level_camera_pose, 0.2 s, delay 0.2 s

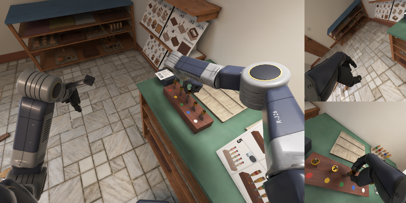R 194 539 529, 1 100 -1, 96 -1 29, 12, tips 15 33 124, 23 61 125, 6 60 125, -10 42 56, -22 42 51. L -290 445 361, 0 100 0, 38 0 -92, 17, tips 15 -25 125, 15 -69 126, 6 -43 74, -10 -41 66, -21 -39 59. Base. Camera 688, 0 76 65, 100 0 0
R548635382501600499596499529012t500500500i500500500m500500500r500500500l500500500 L428611340500600500538500408017t500500500i500500500m500500500r500500500l500500500 B500500500

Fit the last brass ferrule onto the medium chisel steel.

R548640382501600500596499529000t500502500i500499500m500499500r500501500 Lt500501500
